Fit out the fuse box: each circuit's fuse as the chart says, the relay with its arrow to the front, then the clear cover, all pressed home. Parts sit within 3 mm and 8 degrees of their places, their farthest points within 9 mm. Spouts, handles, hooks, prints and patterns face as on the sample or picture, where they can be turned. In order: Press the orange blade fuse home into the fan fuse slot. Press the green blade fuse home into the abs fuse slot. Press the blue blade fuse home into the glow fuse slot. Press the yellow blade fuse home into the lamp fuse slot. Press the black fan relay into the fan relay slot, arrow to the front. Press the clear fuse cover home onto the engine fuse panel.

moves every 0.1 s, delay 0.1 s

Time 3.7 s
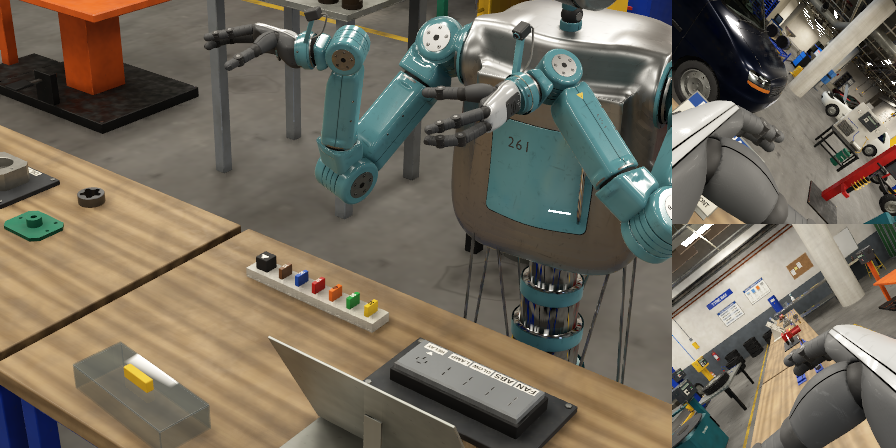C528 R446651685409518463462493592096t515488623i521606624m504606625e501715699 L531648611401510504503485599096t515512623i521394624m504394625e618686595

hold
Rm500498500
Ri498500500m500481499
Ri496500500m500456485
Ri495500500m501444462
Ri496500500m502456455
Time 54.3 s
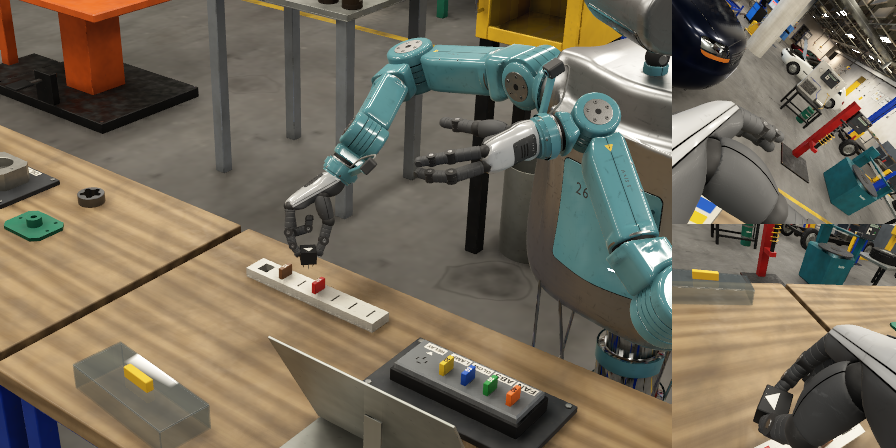C528 R487729647508591459402501481011t514528624i517564625m506544565e533678740 L531648583407510536535485593096t515512623i521394624m504394625e607686539

R533496452499462500500
R533496452500462499500m500501499
R531497454500461499500
R529497458499461500500
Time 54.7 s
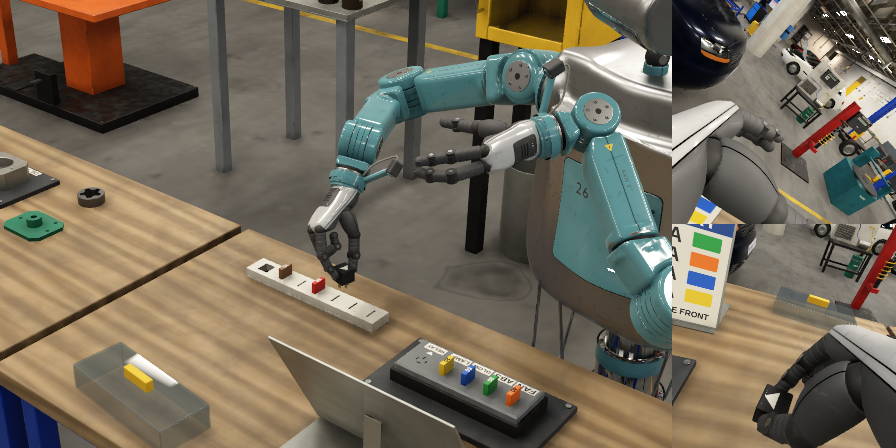C528 R500727630527591468422501438011t515528624i516564625m506544563e530688733 L531648583407510536535485593096t515512623i521394624m504394625e607686539

R525499463499462500500
R522500467499462500500
R521501470499462500500
R520501472499462500500
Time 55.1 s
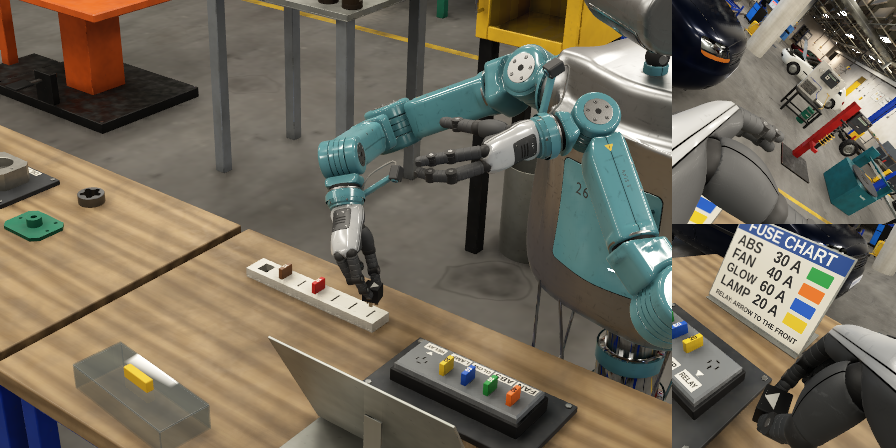C528 R512727616541590487467501406011t516528624i516564625m506545563e523697715 L531648583407510536535485593096t515512623i521394624m504394625e607686539

R519501472499462500500
R519502472499462500500
R520502473500462501500
R520502473500463501500
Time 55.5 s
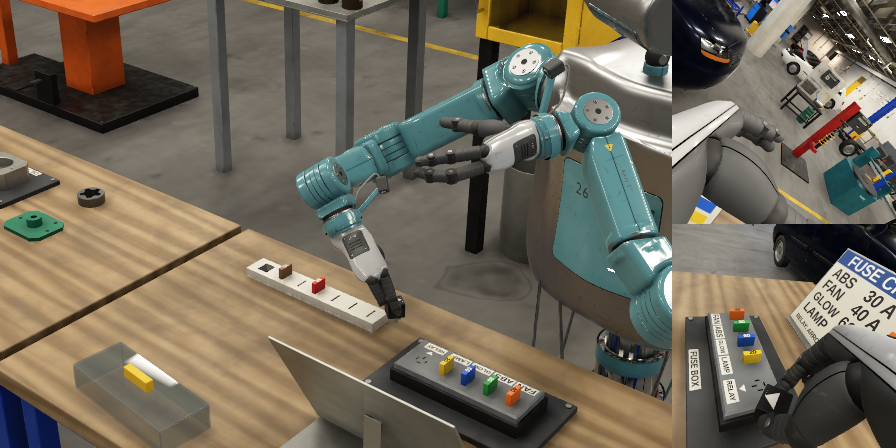C528 R521728604541590512529500404011t516528624i516564625m506545563e518700684 L531648583407510536535485593096t515512623i521394624m504394625e607686539

R520502474499464501500
R519503475499466500500
R515507480500472500500
R511512486500479501500
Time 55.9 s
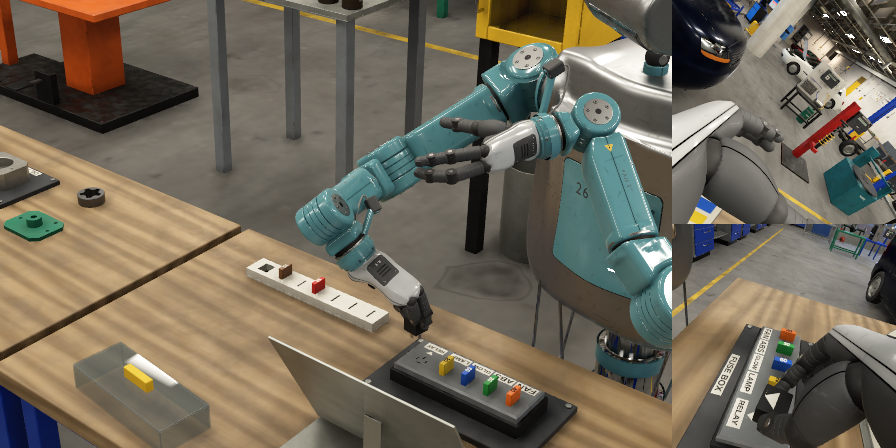C528 R529730594531590530571499429011t516528624i516564625m506545563e521695660 L531648583407510536535485593096t515512623i521394624m504394625e607686539

R506516493500489501500
R502517497500496500500
R500512500
hold
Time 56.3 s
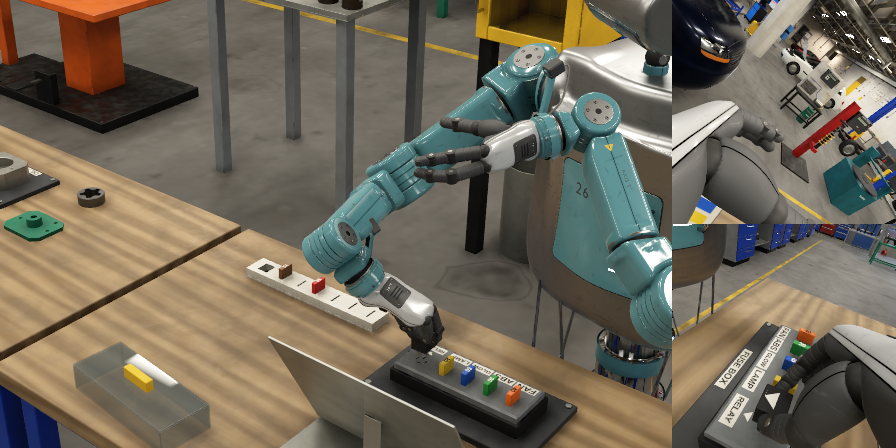C528 R530736593527590533578499437011t516528624i516564625m506545563e523695654 L531648583407510536535485593096t515512623i521394624m504394625e607686539

hold
hold
R499501499499502500500t506532487
R499503499498503499500
R499503499
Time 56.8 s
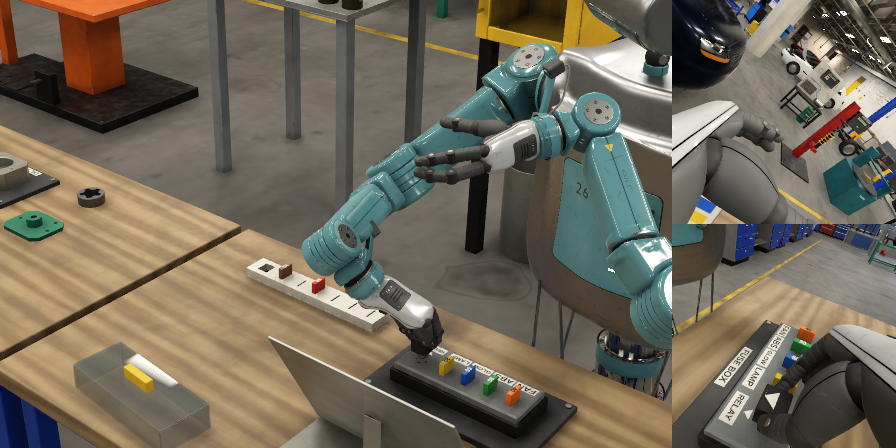C528 R530736592528591532577499436011t516528624i516564625m506545563e523695654 L531648583407510536535485593096t515512623i521394624m504394625e607686539

R500503500
R500504500
R500506500
R500506500
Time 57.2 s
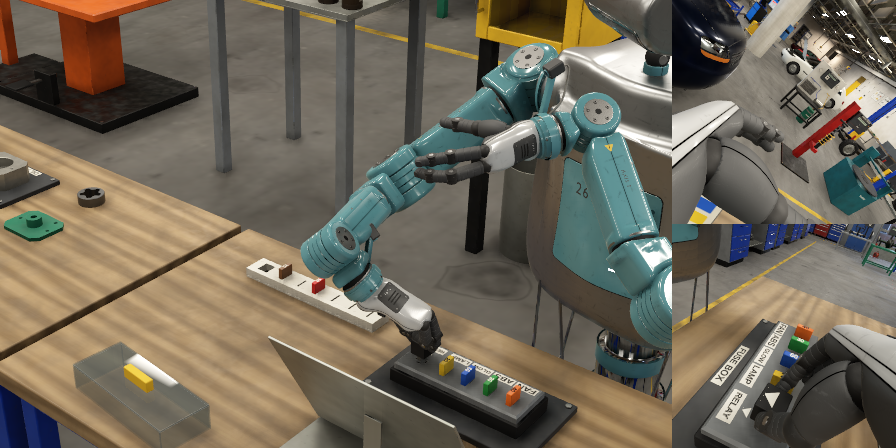C528 R530738592529591531576498435011t519528624i516564625m506545563e524696655 L531648583407510536535485593096t515512623i521394624m504394625e607686539

R500506500
R499509501t501531487
R499510501
Rt499531488
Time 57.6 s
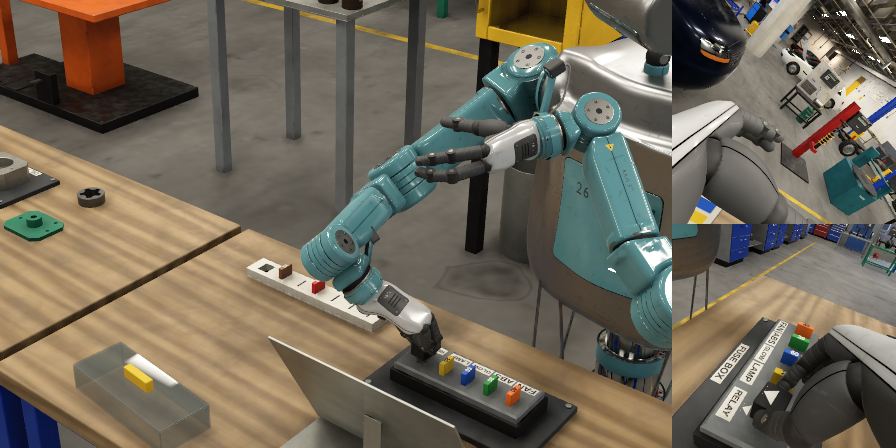C528 R530739592529591530576497435011t521529624i516564625m506545563e524696654 L531648583407510536535485593096t515512623i521394624m504394625e607686539

R500510502
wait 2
R500505501
R500501501
R500498501
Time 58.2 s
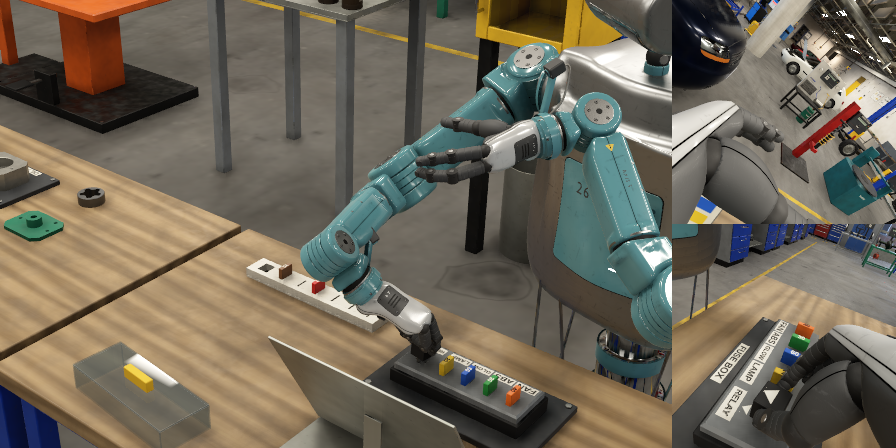C528 R530739592529591530576497435011t521529624i516564625m506545563e524697654 L531648583407510536535485593096t515512623i521394624m504394625e607686539

R500495501
R500495500
hold
hold
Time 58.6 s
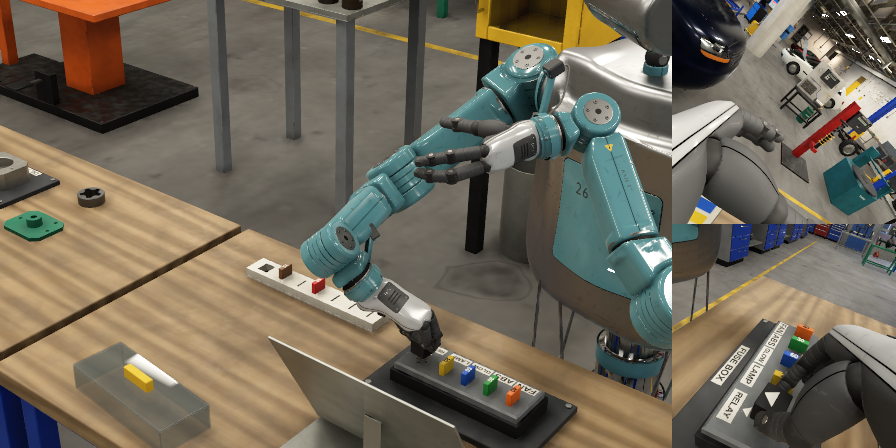C528 R530737592529591531576498435011t519528624i516564625m506545563e523696655 L531648583407510536535485593096t515512623i521394624m504394625e607686539

hold
R500501500498497499500
R500501500497494498500
R500501499497492497500
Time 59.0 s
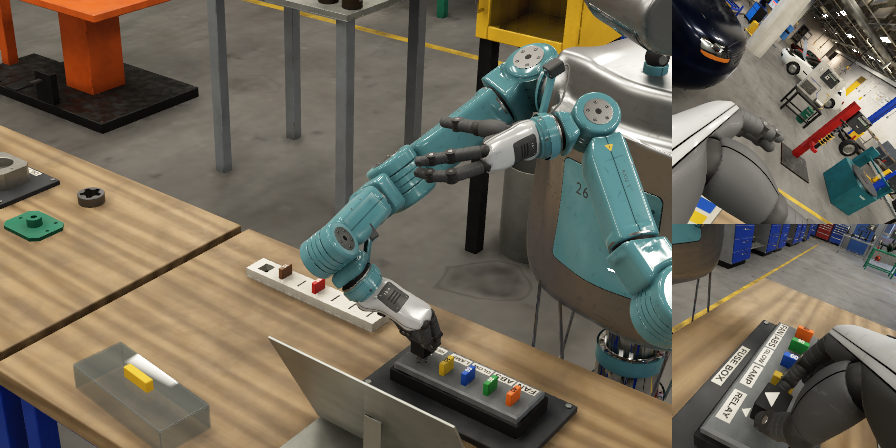C528 R530737592529591530578496437011t519528624i516564625m506545563e524696654 L531648583407510536535485593096t515512623i521394624m504394625e607686539

R500501499497492498500e500493492
R500500500498495499500
hold
hold
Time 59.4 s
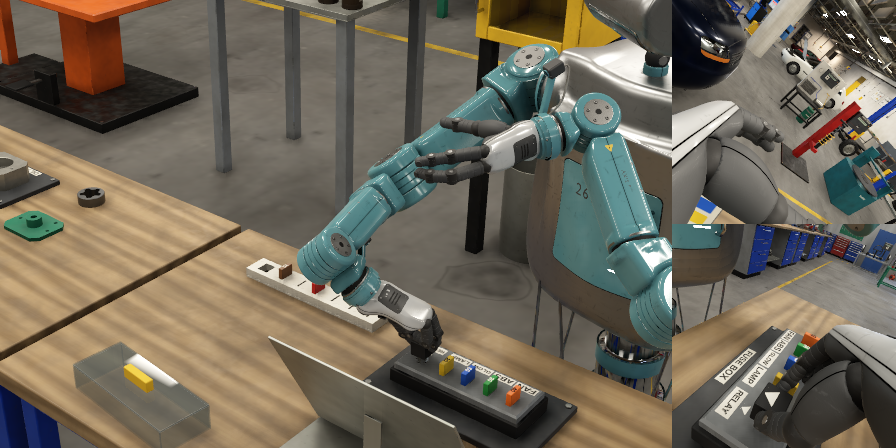C528 R530737592529591529583492445011t519528624i516564625m506545563e524694652 L531648583407510536535485593096t515512623i521394624m504394625e607686539

hold
R500501499500500499500
R500503499
R500503500t502532487
R500504500
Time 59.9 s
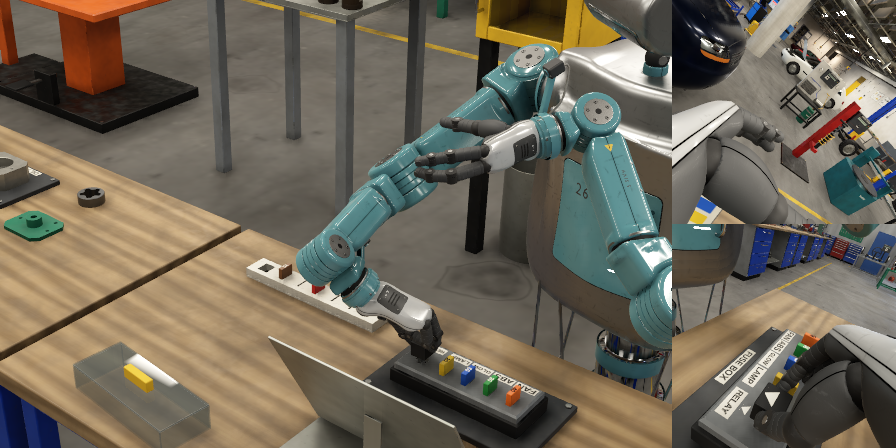C528 R530738592530591529583491445011t519528624i516564625m506545563e524694651 L531648583407510536535485593096t515512623i521394624m504394625e607686539

R500504500
R500505501
R500506501
R500507501
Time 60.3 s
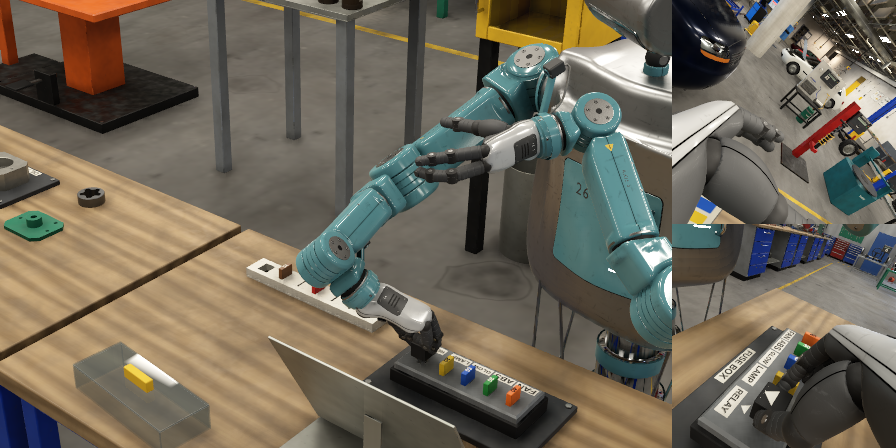C528 R530738592529591529583491445011t520529624i516564625m506545563e525694651 L531648583407510536535485593096t515512623i521394624m504394625e607686539

R500507501
hold
hold
R500502502
R500498502e497497505
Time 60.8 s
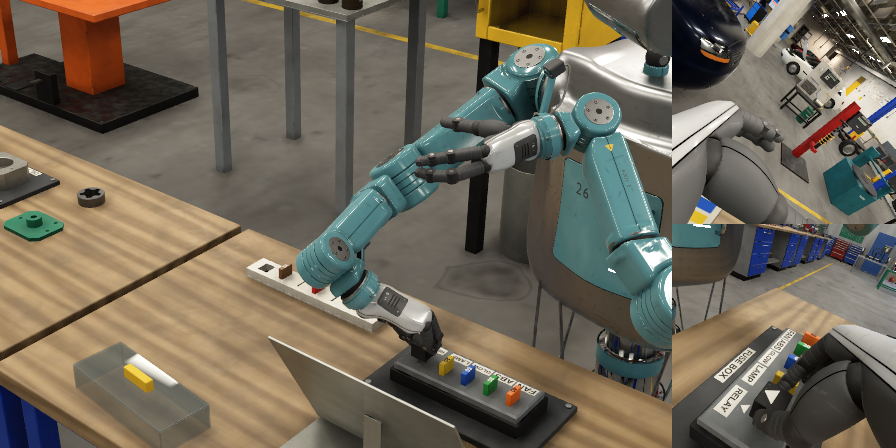C528 R530739591529591529583491445011t521529624i516565625m506545563e525694650 L531648583407510536535485593096t515512623i521394624m504394625e607686539

R500498502e496496504
Re497496502
R500500500
hold
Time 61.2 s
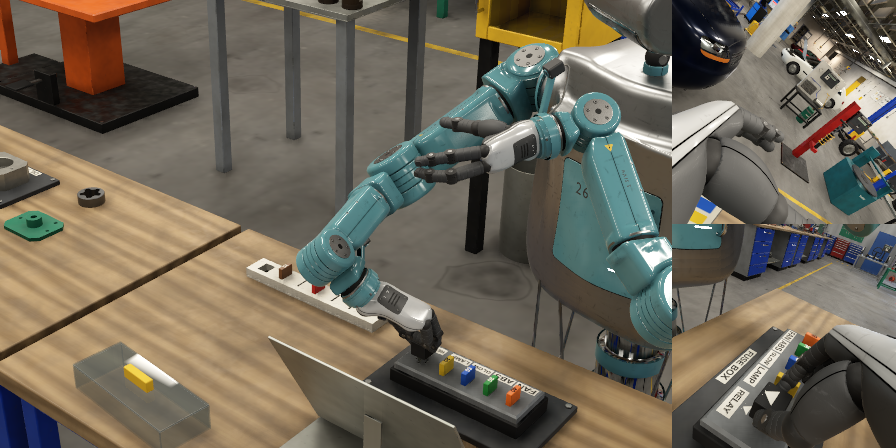C528 R530738592529591529583491445011t521529624i516564625m506545563e523693652 L531648583407510536535485593096t515512623i521394624m504394625e607686539

hold
hold
R500500500498498498500
R500500499497496497500
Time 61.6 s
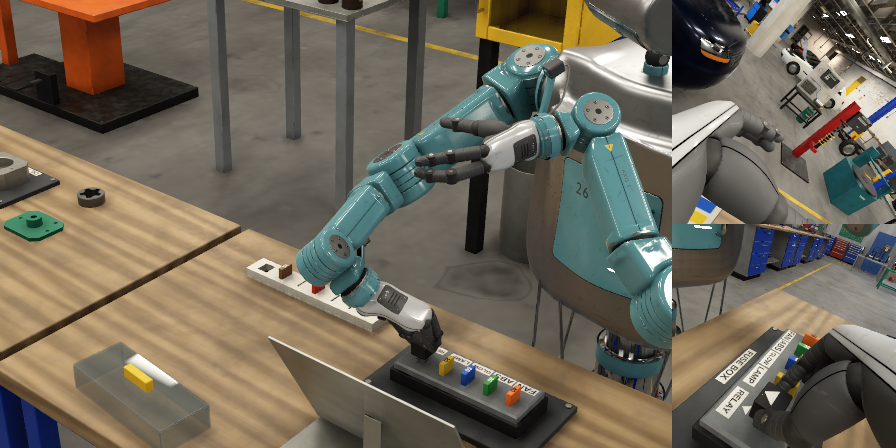C528 R530738592530591529583490445011t521529624i516564625m506545563e523693652 L531648583407510536535485593096t515512623i521394624m504394625e607686539

hold
R500500500500499499500
hold
hold
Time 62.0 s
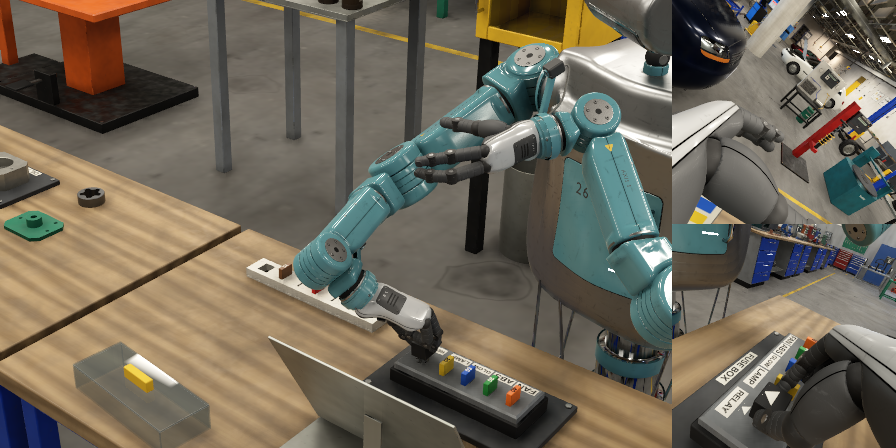C528 R530738592531591528584487448011t521529624i516564625m506545563e524692650 L531648583407510536535485593096t515512623i521394624m504394625e607686539

hold
R499500499
R498501499
hold
hold
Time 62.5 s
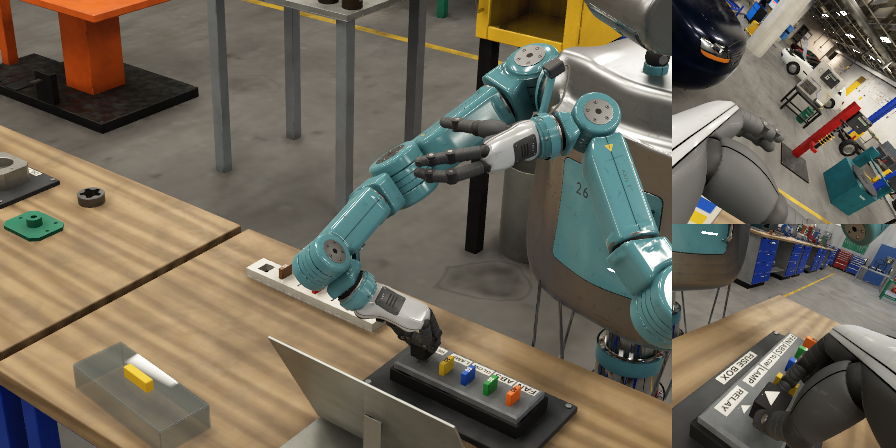C528 R530738592531591528584487448011t521529624i516564625m506545563e524692649 L531648583407510536535485593096t515512623i521394624m504394625e607686539

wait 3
R500502500
R500503501
hold
hold
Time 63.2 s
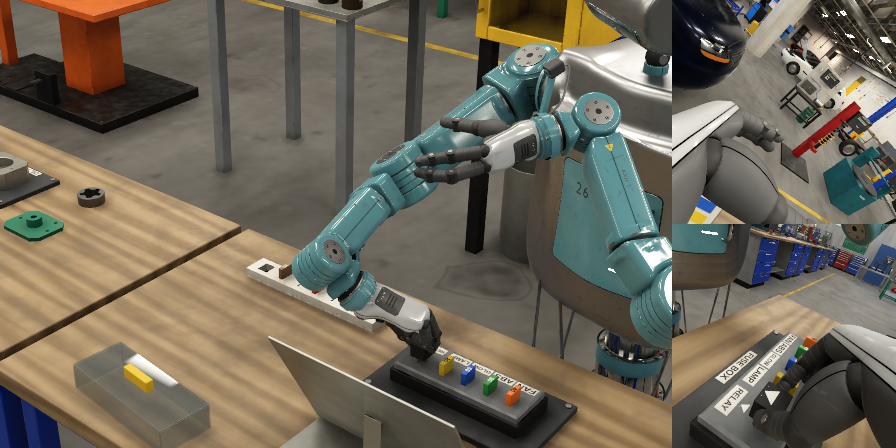C528 R530738592531591528585487448011t521529624i516565625m506545563e524692649 L531648583407510536535485593096t515512623i521394624m504394625e607686539

hold
hold
R500501501
hold
hold
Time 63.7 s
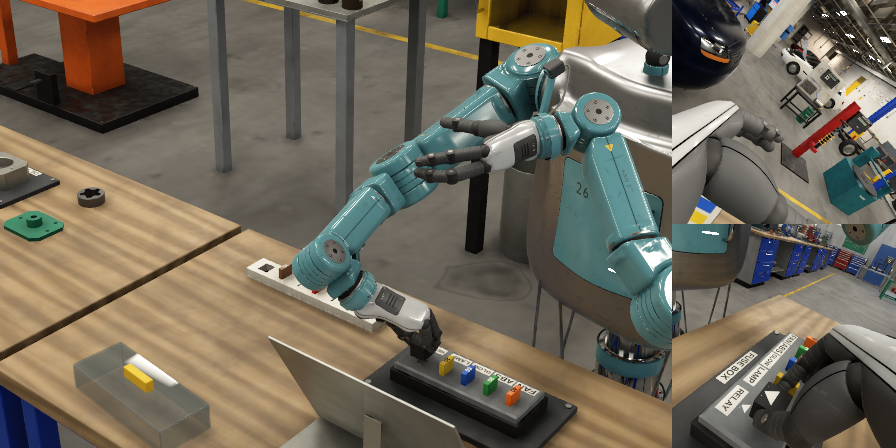C528 R530738592531591528585487448011t521529624i516565625m506545563e524692649 L531648583407510536535485593096t515512623i521394624m504394625e607686539

R500502501
hold
hold
hold
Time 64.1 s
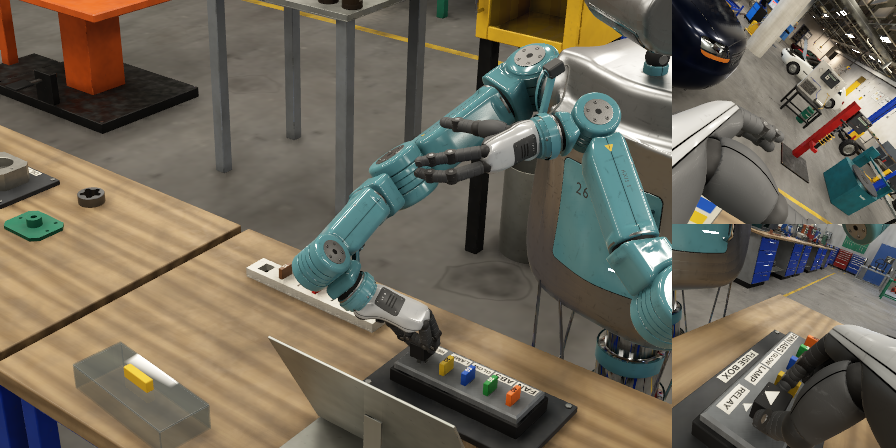C528 R530739592531591528584487448011t521529624i516564625m506545563e524692650 L531648583407510536535485593096t515512623i521394624m504394625e607686539

R500502500
R500503500
R500505500
R500506501
R500507501
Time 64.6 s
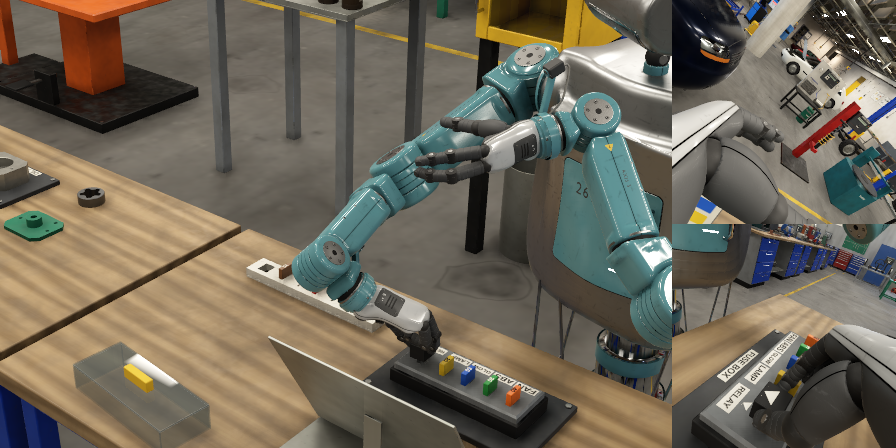C528 R529739592531591528585487448011t521529624i516564625m506545563e525692649 L531648583407510536535485593096t515512623i521394624m504394625e607686539

R500508501
R500508501
R500507501
hold
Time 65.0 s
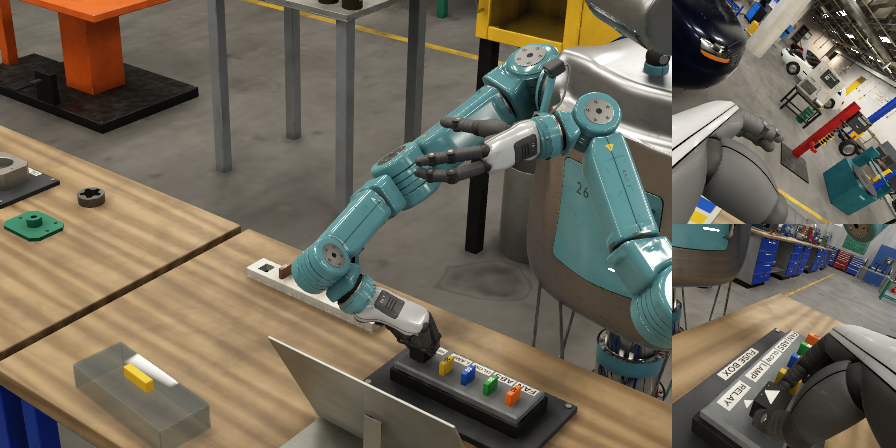C528 R529740592532591528585487448011t521529624i516564625m506545563e525692649 L531648583407510536535485593096t515512623i521394624m504394625e607686539

hold
R500510501t500534485i506466484
R500513502t500535484i506465483
R499515502t498535485
R499517502
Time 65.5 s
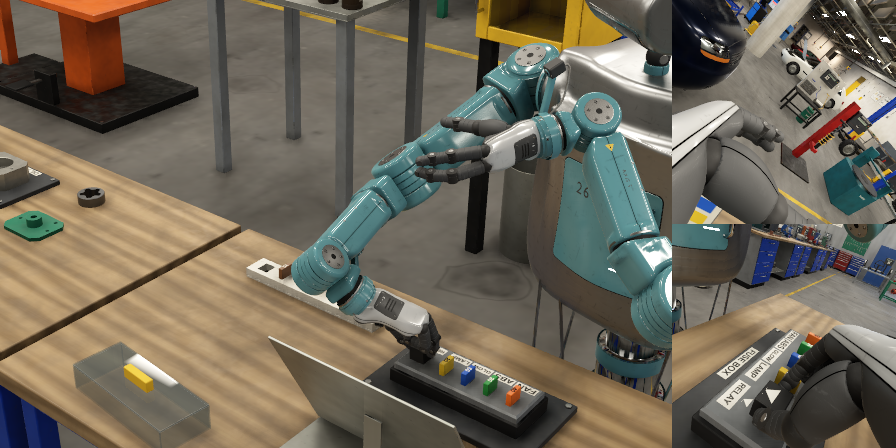C528 R529740592532591528585486448010t522529623i515565625m506545563e525692648 L531648583407510536535485593096t515512623i521394624m504394625e607686539

R499518503
R499515503
R499516503
hold
hold
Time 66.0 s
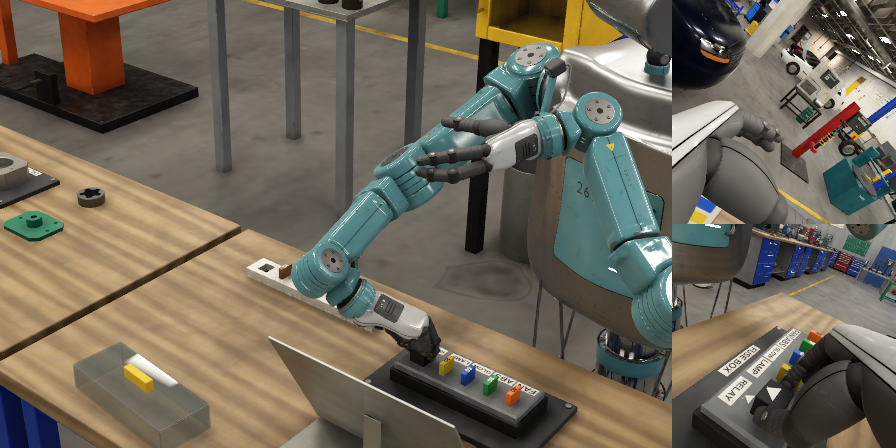C528 R529742592532591528585486449009t522531623i515566625m506545563e526692647 L531648583407510536535485593096t515512623i521394624m504394625e607686539

R500510502
R500505501t498525490i505471488
R500502501t499509498i501490498
R500500501t501500500i499500500
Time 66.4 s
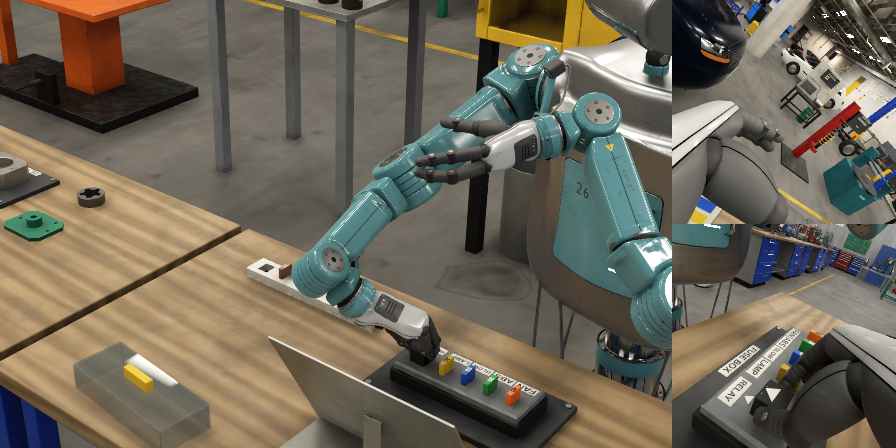C528 R529742592531591528585487449010t522530623i517566625m506545563e526693648 L531648583407510536535485593096t515512623i521394624m504394625e607686539

R501499501500500500500t500499500i499501500
Rt500499500i500501500
Rt500498499i500501499
Rt499494500i500505500m500500502
Rt496491500i500507499m500499506
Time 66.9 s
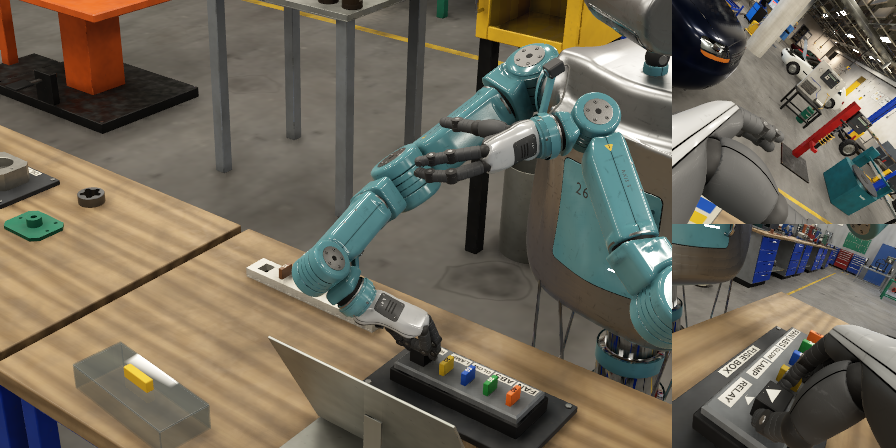C528 R529741592531591528585487448014t522527623i515569625m506545563e525693649 L531648583407510536535485593096t515512623i521394624m504394625e607686539

Rt495493501i500505500
Rt495496501i500502500m500500506
Rm500500506
Rt498500500i500499500m500500505
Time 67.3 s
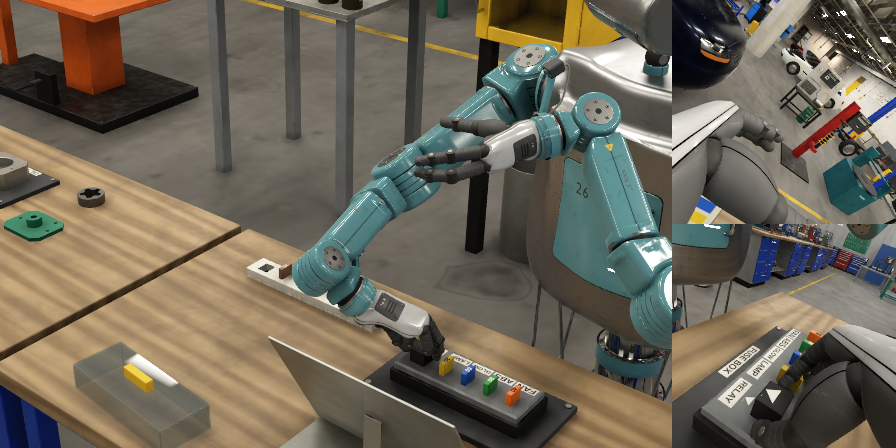C528 R529741592531591528585487448024t517520624i515575625m506544569e525693649 L531648583407510536535485593096t515512623i521394624m504394625e607686539

R500493500t498501500m500500504 L500498500
R500481500t500508499i501492499m500500501 L500495500
R493471501500505499500t499502500i500498500m500500501 L499492500
R482466503501514498500t501507499i501493499m500500499 L499492499
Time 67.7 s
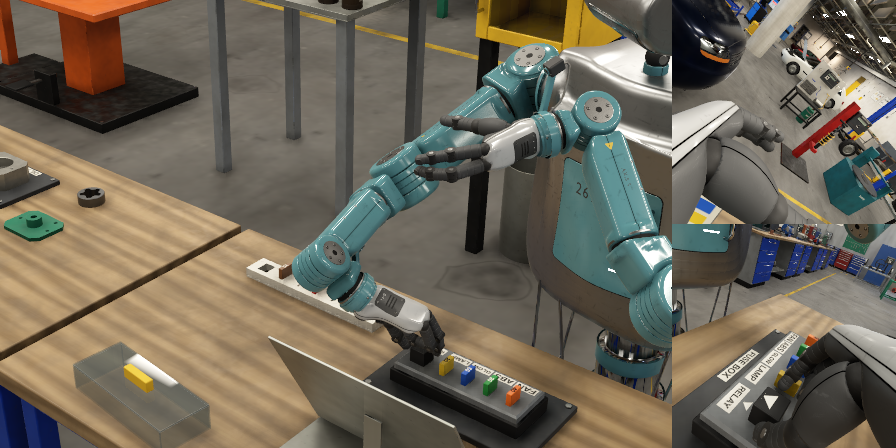C528 R529738592531591528585487448022t515521624i515573625m506544574e524692650 L531647583407510536535485593096t515512623i521394624m504394625e607685539

R469472505501524496500t501515496i502485496m500500497e483492526 L499492499
R458487507501533494500t500498500i500501500m500500501 L499491500
R452499508502538493500m500500501 L499491500
R451503509502540493500 L499492500
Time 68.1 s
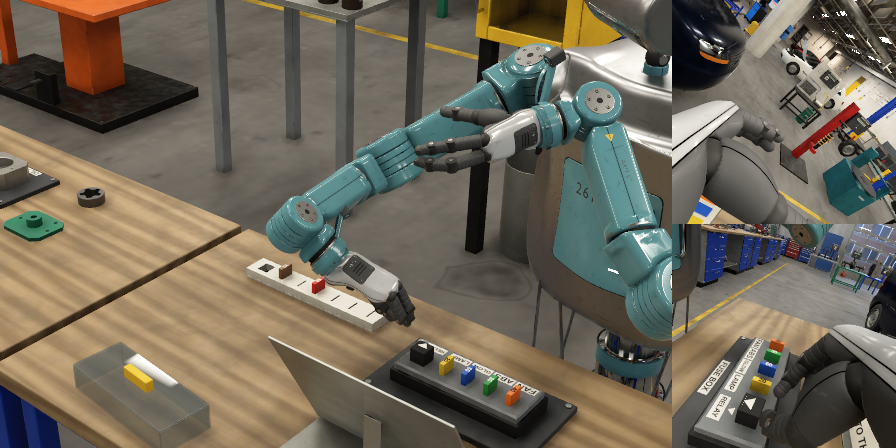C528 R518727593543588517563484424005t516532622i517561623m506543572e518690660 L530643582407510536535485593096t515512623i521394624m504394625e605683540

R451503509502540494500t499495501i499504501 L499492499
R452503509501540494500 L500491499
R452503509501539494500 L500491500
R453502509502539494500e499504535 L499492500
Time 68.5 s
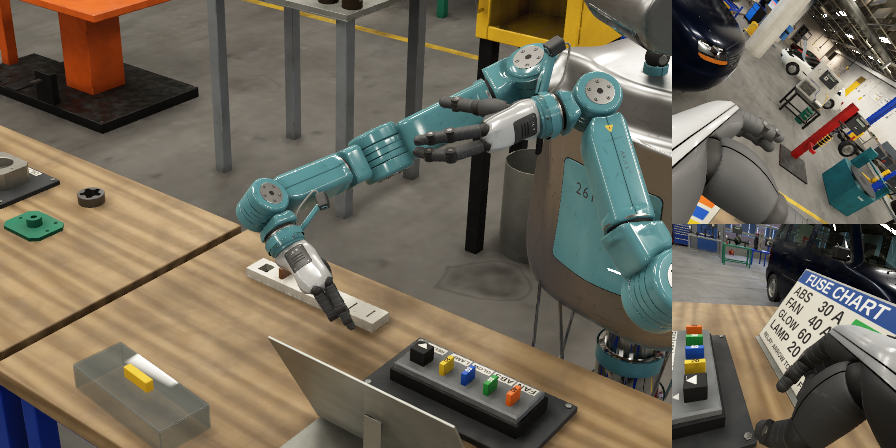C528 R495728596555583486501483401021t515522624i515571625m506543574e515694678 L530639582407510536535485593096t515512623i521394624m504394625e603680540

R454502509502540494500e499502534 L499492499
R454503509502540494500 L499491499
R455503508502540494500 L500491499
R455503508502540494500 L499491499e498491499
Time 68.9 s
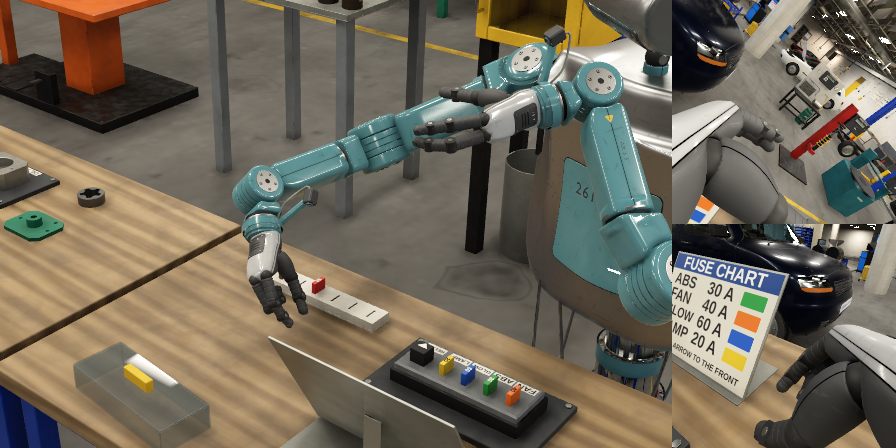C528 R477728599548579462451488413021t515522624i515571625m506543574e515694688 L530636582407510536535485593096t515512623i521394624m504394625e603678540

R456502507501539495500 L499493500
R458503507502537495500
R464502505502532495500
R472501503501525497500
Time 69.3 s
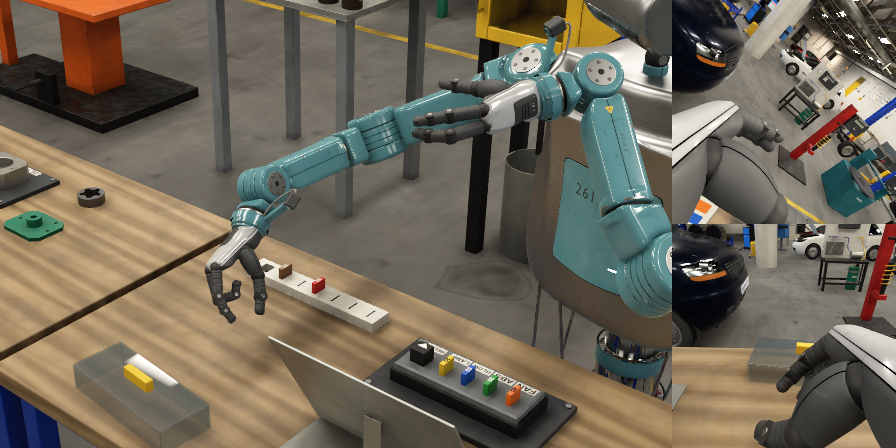C528 R455729601525577441409497458021t515522624i515571625m506543574e514692694 L529633582407510536535485593096t515512623i521394624m504394625e602675540

R483501501501517498500
R493501500
hold
R500501500
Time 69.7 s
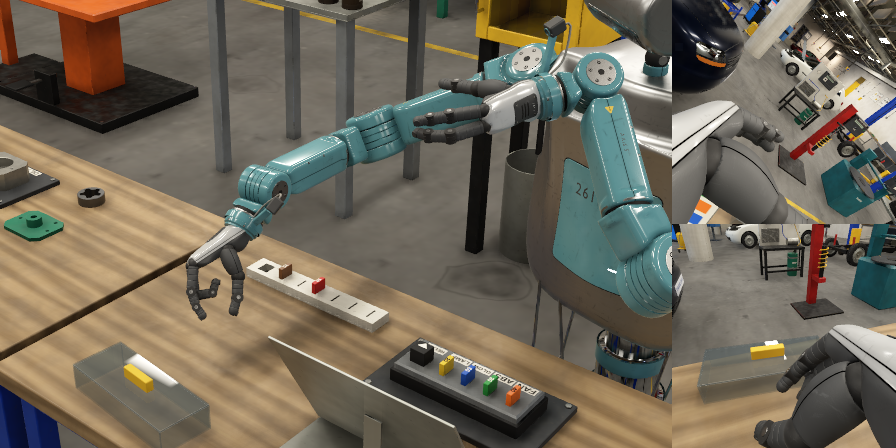C528 R449729602515577437403500477021t515522624i515571625m506543574e514692692 L529633582407510536535485593096t515512623i521394624m504394625e602675540

hold
R500500500 B500499501
B500495504
L500500500 B499486510
B499476518
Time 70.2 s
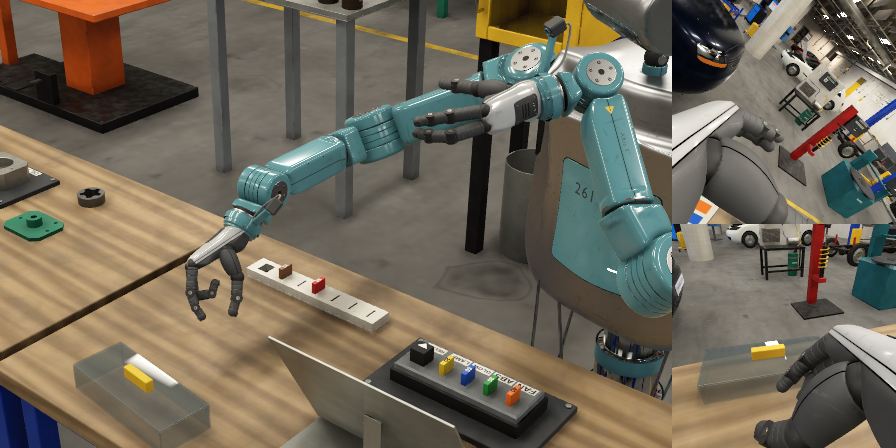C528 R448729601515577438403500476021t515522624i515571625m506543574e513692692 L529633582407510535534485593096t515512623i521394624m504394625e602675541

B499467525
B500460531
B500452537
B500446542
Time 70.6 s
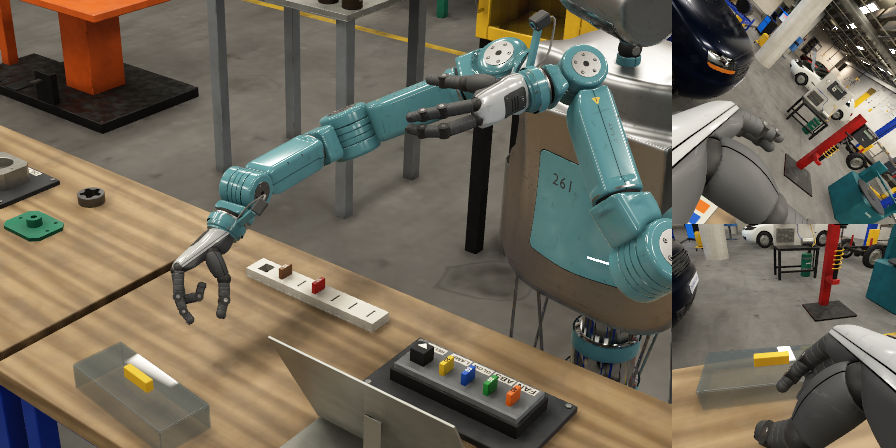C528 R442729598521577440406500467021t515522624i515571625m506543574e497692695 L525633587404510526524485596096t515512623i521394624m504394625e601675554

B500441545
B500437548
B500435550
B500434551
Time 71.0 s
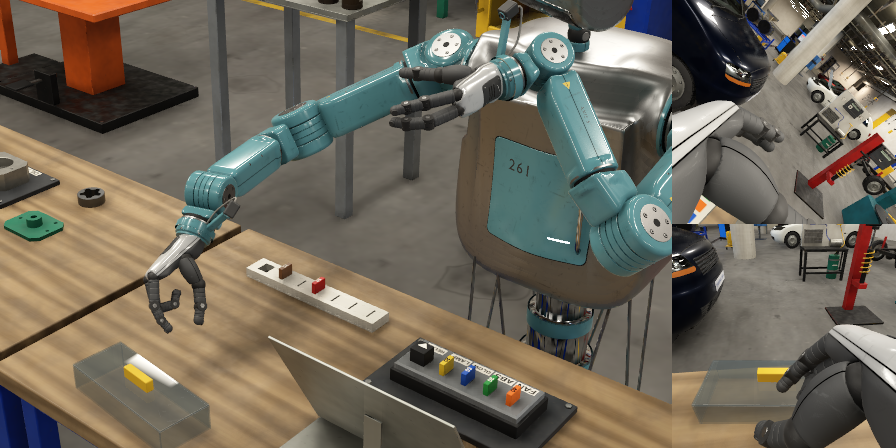C528 R434729592530577444412500453021t515522624i515571625m506543574e474692696 L517633593401510511510485598096t515512623i521394624m504394625e598675572

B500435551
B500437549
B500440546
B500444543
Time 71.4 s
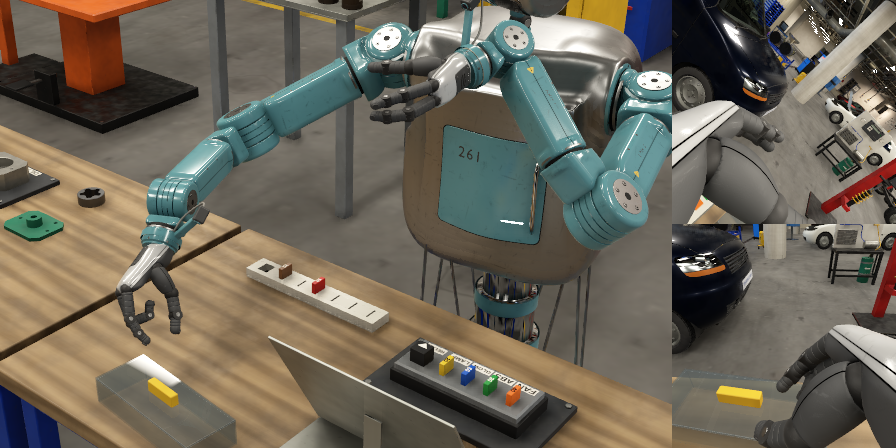C528 R427729586538577448419500441021t515522624i515571625m506543574e455692694 L509633598401510498496485599096t515512623i521394624m504394625e593675586

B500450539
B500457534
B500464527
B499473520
